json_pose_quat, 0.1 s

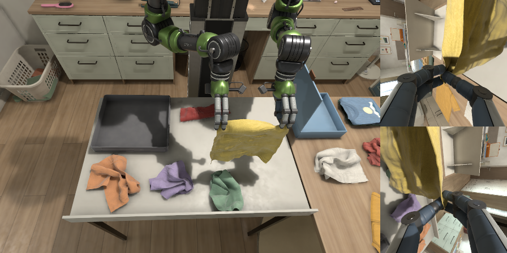R 443 -49 295, 84 -1 -53, 53 -1 84, 0, tips 0 -3 146, 12 5 147, -12 5 147. L 444 164 294, 85 0 -53, -53 0 -85, 0, tips 0 6 142, 12 -5 144, -12 -6 145. Base. Camera 828 -177 868, -55 5 -83, 4 100 3
{"right": {"position": [0.443, -0.049, 0.295], "rotation": [0.342, 0.623, 0.616, 0.339], "gripper": 0.000, "thumb": [0.000, -0.003, 0.146], "index": [0.012, 0.005, 0.147], "middle": [-0.012, 0.005, 0.147]}, "left": {"position": [0.444, 0.164, 0.294], "rotation": [0.343, -0.618, 0.618, -0.345], "gripper": 0.000, "thumb": [0.000, 0.006, 0.142], "index": [0.012, -0.005, 0.144], "middle": [-0.012, -0.006, 0.145]}, "base": [0.000, 0.000, 0.000]}

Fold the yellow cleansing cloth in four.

{"right": {"position": [0.441, -0.047, 0.294], "thumb": [0.000, 0.014, 0.137], "index": [0.012, -0.008, 0.141], "middle": [-0.012, -0.009, 0.141]}, "left": {"position": [0.442, 0.166, 0.293], "thumb": [0.000, -0.001, 0.139], "index": [0.012, 0.000, 0.142], "middle": [-0.012, 0.001, 0.142]}}
